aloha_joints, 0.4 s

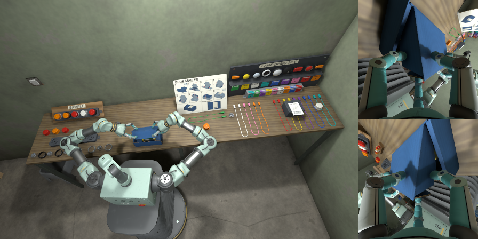R joints 83 48 -65 113 -90 83 4, 440 -84 981, -3 71 -71, -81 -43 -40, 60, tips 0 -38 146, 32 18 147, -33 19 146. L joints 92 52 -76 123 -91 68 26, 425 74 981, 10 -70 -70, 88 -27 40, 59, tips 0 38 147, 32 -19 146, -34 -19 147. Torso joints 245. Base. Camera -275 -429 2238, 54 11 -83, 5 -99 -10
[1.598, 0.913, -1.321, 2.154, -1.592, 1.183, 0.460, 0.42, 0.000, 0.038, 0.147, 0.032, -0.019, 0.146, -0.034, -0.019, 0.147, 1.451, 0.845, -1.128, 1.976, -1.566, 1.450, 0.071, 0.42, 0.000, -0.038, 0.146, 0.032, 0.018, 0.147, -0.033, 0.019, 0.146, 0.245, 0.000, 0.000, 0.000]

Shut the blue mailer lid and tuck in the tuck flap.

[1.623, 0.939, -1.349, 2.191, -1.655, 1.212, 0.463, 0.41, 0.000, 0.038, 0.146, 0.033, -0.020, 0.146, -0.031, -0.019, 0.147, 1.462, 0.877, -1.149, 1.995, -1.605, 1.464, 0.038, 0.42, 0.000, -0.038, 0.146, 0.033, 0.019, 0.147, -0.033, 0.019, 0.146, 0.245, 0.000, 0.000, 0.000]
